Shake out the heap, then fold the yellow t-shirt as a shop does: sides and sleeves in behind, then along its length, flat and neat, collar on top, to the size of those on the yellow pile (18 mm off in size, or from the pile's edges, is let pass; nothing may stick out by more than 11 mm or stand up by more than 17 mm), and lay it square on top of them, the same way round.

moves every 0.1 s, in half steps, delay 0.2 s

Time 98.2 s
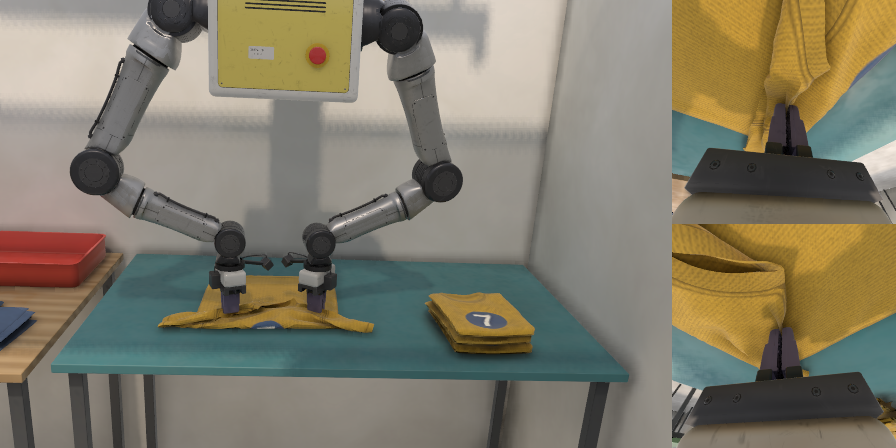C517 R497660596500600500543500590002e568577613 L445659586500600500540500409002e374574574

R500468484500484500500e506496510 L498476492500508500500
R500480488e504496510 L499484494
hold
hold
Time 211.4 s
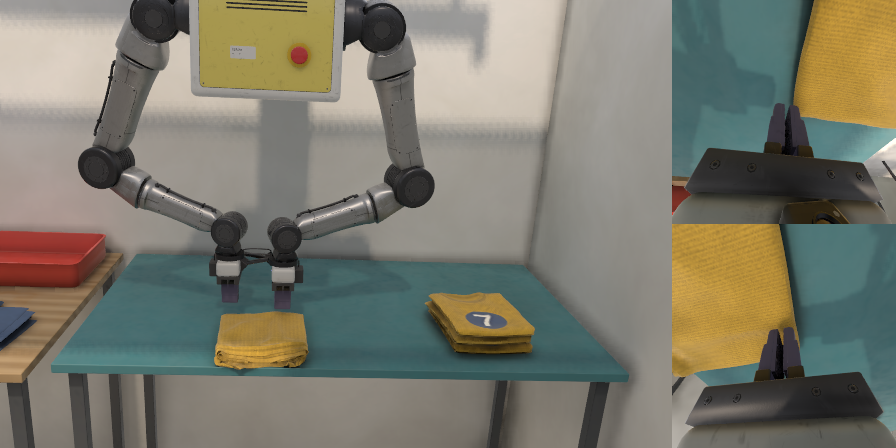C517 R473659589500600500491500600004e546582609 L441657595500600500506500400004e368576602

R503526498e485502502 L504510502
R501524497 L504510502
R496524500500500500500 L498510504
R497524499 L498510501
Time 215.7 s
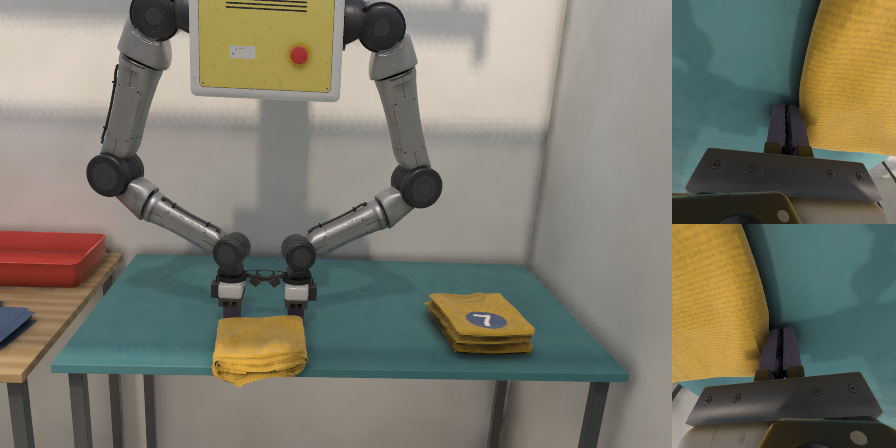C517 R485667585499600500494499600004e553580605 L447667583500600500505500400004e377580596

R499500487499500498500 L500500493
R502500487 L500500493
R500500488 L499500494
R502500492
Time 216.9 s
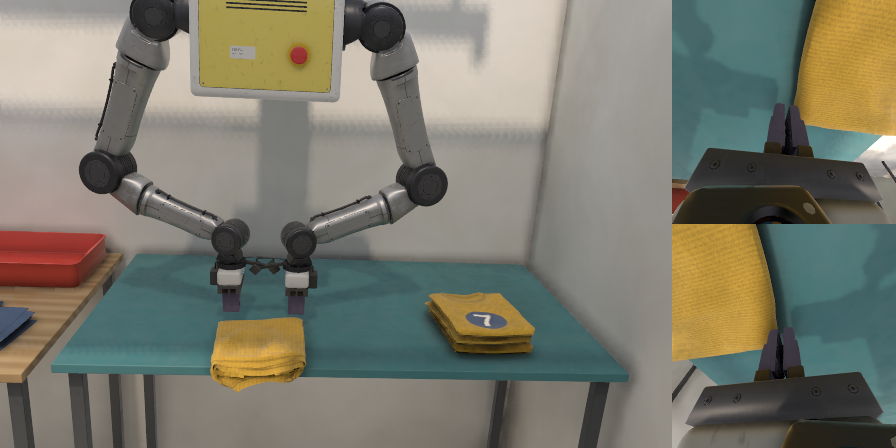C517 R485656581500600500494500600004e557579605 L446656579500600500505500400004e372579594

R502526485 L501526483
R501528494 L500528493
R500526500 L498528501
R500526500 L500526500
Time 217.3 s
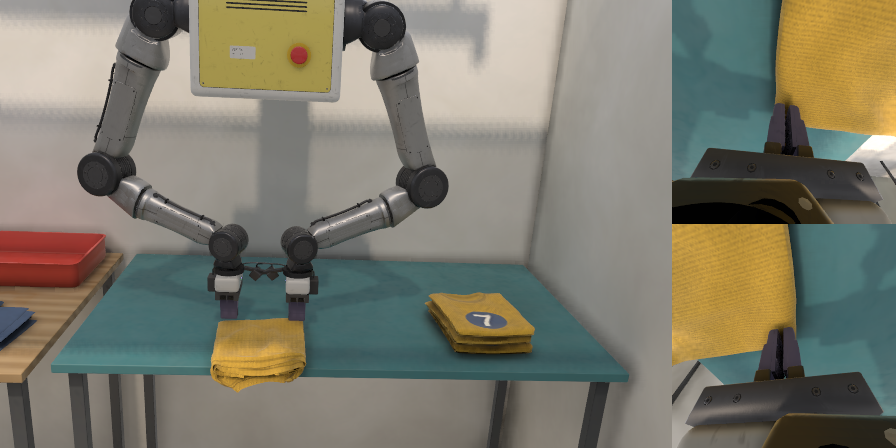C517 R486662577500600500494500600004e556580602 L446662576500600501505501400004e374579591

R500528500 L500526500
R500526500 L500526500e513504506
R500516500 L500516500
L499512503
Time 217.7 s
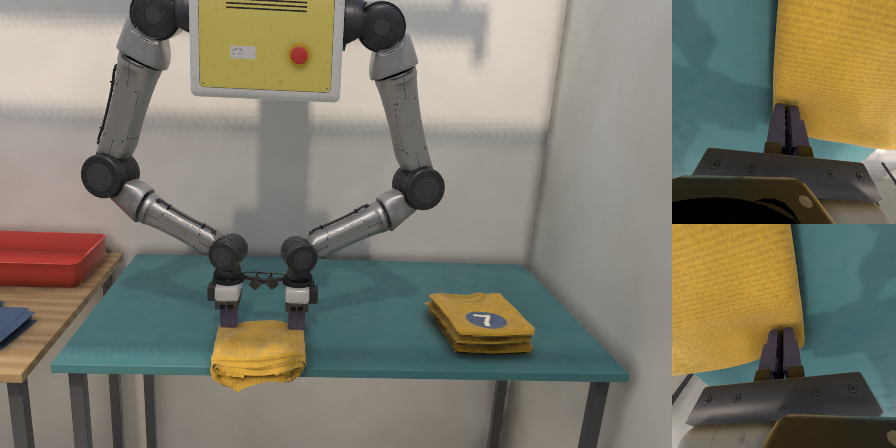C517 R486666577500600500494500600005e554581601 L446666576500600500505500400004e376580591

hold
hold
hold
R500492500499502498540 L498492501500498500540
R502474499499502498540 L498472501500498500540
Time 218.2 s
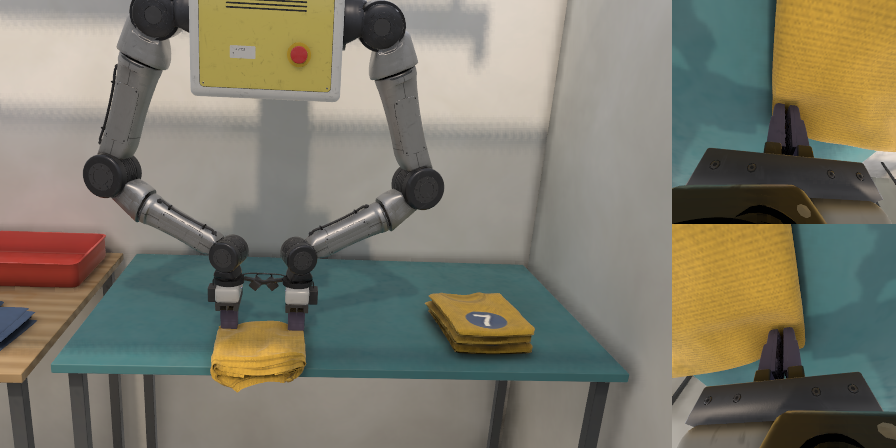C517 R486665577500600500494500600005e554581601 L446666576500600500506500400004e376580592

R502460499500500500540 L499460498501500502540
R501452494501500502540e516492507 L500452493501500502540
R504450476507500503540 L502450473505500497540
R505450455510500505540 L503450451511500495540
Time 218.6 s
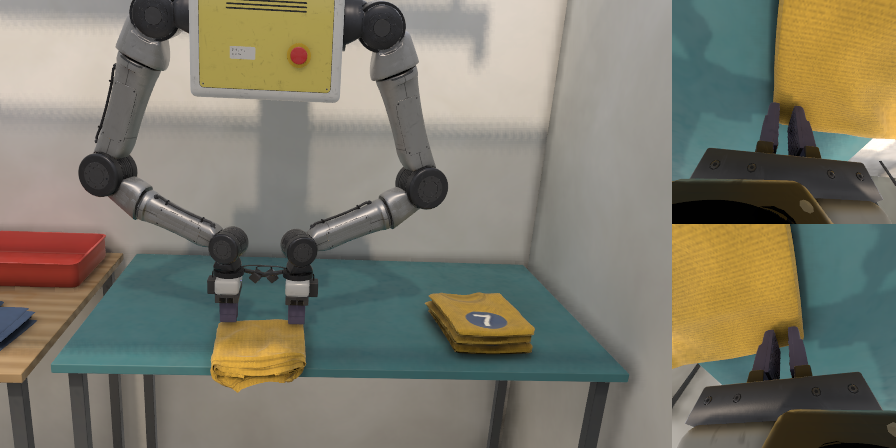C517 R486658577500600500495500600023e557580602 L446658575500600500506500400024e373579591

R507450435513500506540 L501450433515500493540
R509452434516498507540 L503452432516500492540e492494456
R508464429522498512534 L503464428523502491534e499496449
R510476417528498516500 L504476415530502488500e509496434
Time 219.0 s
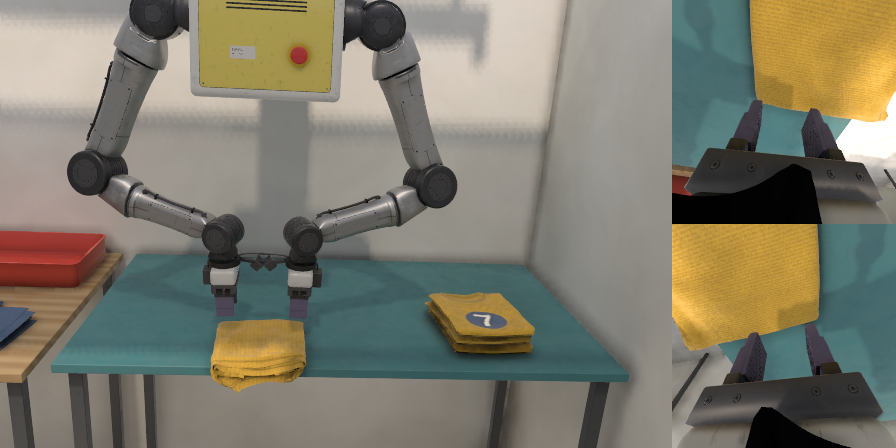C517 R487647564494599511494489599064e561578594 L447647562505599512506512401064e370578583

R512482401532496518500 L508482401534504486500e518496426
R510482405532496518500 L507484404534504486500e523494430
R508490420529494517500 L508492420532504487500e528496438
R507500430526494515500 L506498429528506488500e530498446
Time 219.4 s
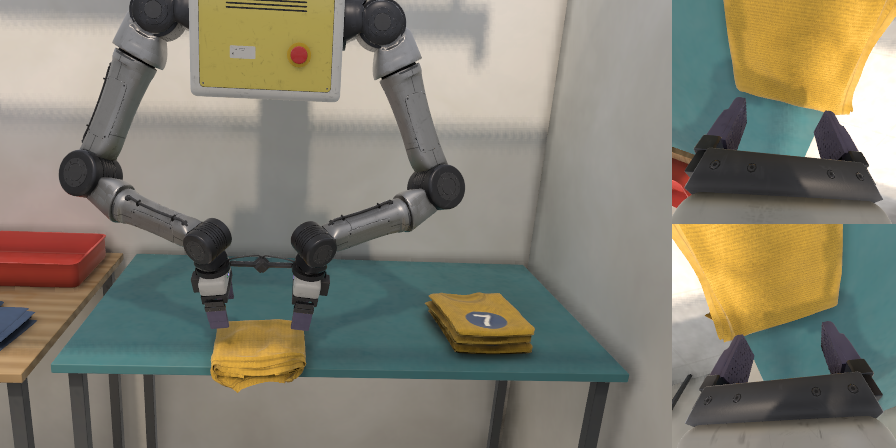C517 R490643545482593533495466594084e561577579 L448643542515593535506534406085e373577568

R509504434524494513500 L504504434524506490500e534498451
R507504435524494513500 L503504435525506492500e540496450
R507504435523494511500 L504504434525506492500
R507504439522494510500e472486435 L505504436524506493500
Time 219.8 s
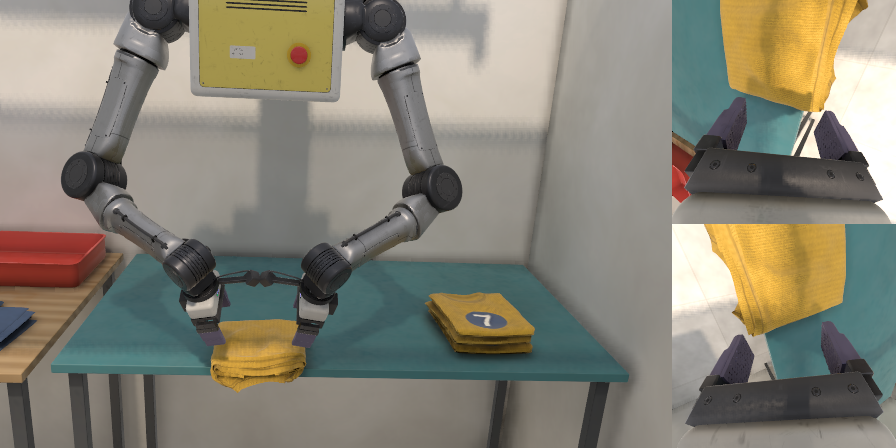C517 R491643532472584546495451587084e556576567 L449643530522584549505550413085e381576557

R504502460514496508500e487486452 L502504461516504495500
L501500486
L499502506500500500500
hold
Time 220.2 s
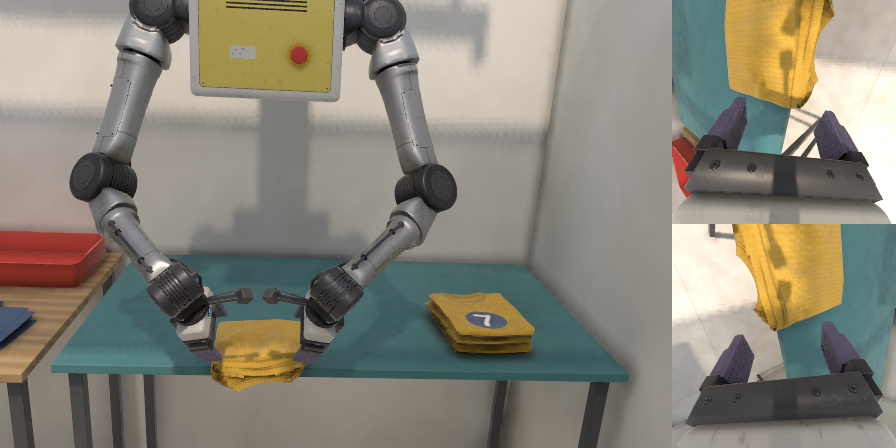C517 R492644524466577554496441581084e552574558 L449644521527576558505560420085e387575550

L501500497
R502500499
hold
Re504508500 Le495508503
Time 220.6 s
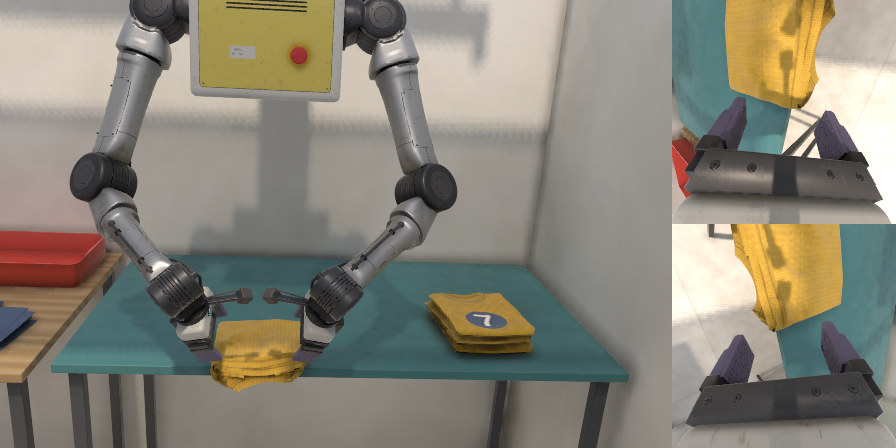C517 R492644524466577554496442581084e552574558 L449644521527577558505559419085e387575550

Re507514500 Le490514504
R502498499e510516501 Le488518503
Re510516501 L500498500e489518502
Re510520501 Le489520502
